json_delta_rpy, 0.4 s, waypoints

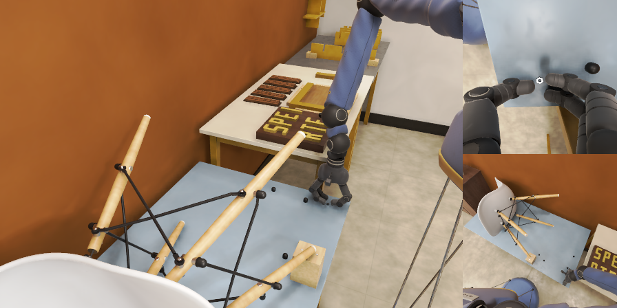R 247 -555 3, 0 1 -100, 82 -58 0, 15, tips 0 -20 159, 15 18 160, -15 18 160. Base. Camera 686 528 889, -5 -86 -51, -100 6 0

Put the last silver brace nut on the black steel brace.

{"arm": {"position": {"x": -0.2, "y": 0.0, "z": 0.7}, "rotation": {"roll": 0.0, "pitch": 0.4, "yaw": 0.5}, "grip": 0.05, "thumb": {"thumb_x": 0.0, "thumb_y": 4.5, "thumb_z": 0.0}, "index": {"index_x": 0.0, "index_y": -4.5, "index_z": 0.0}, "middle": {"middle_x": 0.0, "middle_y": -4.0, "middle_z": 0.0}}}
